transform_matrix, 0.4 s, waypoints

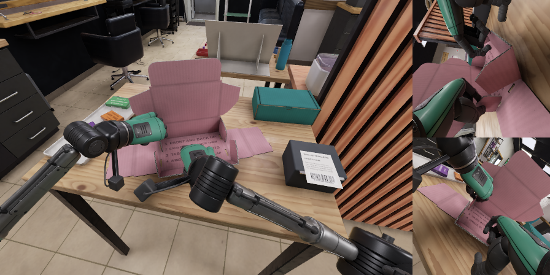R 441 -4 32, 19 4 -98, 97 13 20, 29, tips 16 17 107, 16 77 108, 6 43 74, -10 40 66, -21 39 59. L 577 90 49, 69 2 -72, -19 97 -15, 0, tips 12 -43 123, 16 -54 125, 6 -45 63, -10 -43 56, -22 -42 51. Base. Head -6 34. Camera 162 -9 433, 71 -9 -69, -10 -99 2
right matrix: -0.133 0.972 0.193 0.441 0.991 0.128 0.038 -0.004 0.012 0.196 -0.981 0.032; gripper: 0.029; thumb: 0.016 0.017 0.107; index: 0.016 0.077 0.108; middle: 0.006 0.043 0.074; ring: -0.010 0.040 0.066; little: -0.021 0.039 0.059
left matrix: -0.698 -0.185 0.692 0.577 -0.235 0.972 0.023 0.090 -0.677 -0.146 -0.722 0.049; gripper: 0.000; thumb: 0.012 -0.043 0.123; index: 0.016 -0.054 0.125; middle: 0.006 -0.045 0.063; ring: -0.010 -0.043 0.056; little: -0.022 -0.042 0.051
base: 0.000 0.000 0.000
head: -0.106 0.593

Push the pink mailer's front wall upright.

right matrix: -0.133 0.973 0.190 0.445 0.991 0.128 0.038 -0.004 0.013 0.193 -0.981 0.031; middle: 0.006 0.044 0.074
left matrix: -0.718 -0.191 0.669 0.579 -0.229 0.973 0.033 0.091 -0.657 -0.129 -0.743 0.034; thumb: 0.020 -0.072 0.107; index: 0.024 -0.021 0.107; ring: -0.010 -0.044 0.056; little: -0.021 -0.041 0.052
